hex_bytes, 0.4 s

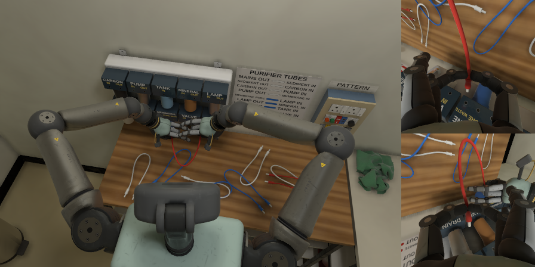R 13 1009 675, -40 88 26, -90 -43 7, 0, tips 0 -11 129, 23 77 145, 0 7 131, -23 77 146. L -104 1126 741, 46 88 11, -89 45 11, 1, tips 0 12 129, 23 -77 146, 0 -7 130, -23 -77 146. Base. Camera 1329, 1 83 56, 100 -2 0

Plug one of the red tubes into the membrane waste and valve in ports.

7FA7FA7FE800800800FFF8008008008008008008008008008008008007D97F88087FA7EA80AFFF8008008008007F27F28008008008007F27F2800800800
